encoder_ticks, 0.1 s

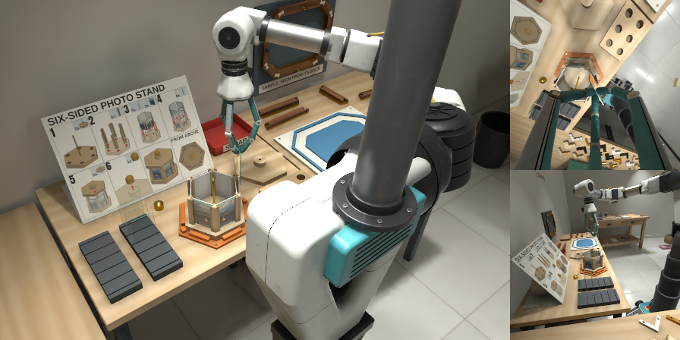R joints 76 51 -73 91 -94 100 38, 509 -228 236, -11 4 -99, -99 -3 11, 0, tips 0 -4 199, 6 4 200, -4 3 199. Torso joints 457. Camera -220 324 937, 59 -49 -64, -62 -78 3
2913,2624,1217,3086,982,3180,2478,0,0,-4,199,6,4,200,-4,3,199,457

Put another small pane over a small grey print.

2897,2627,1212,3082,973,3163,2509,18,0,12,192,-15,-9,190,14,-8,189,457
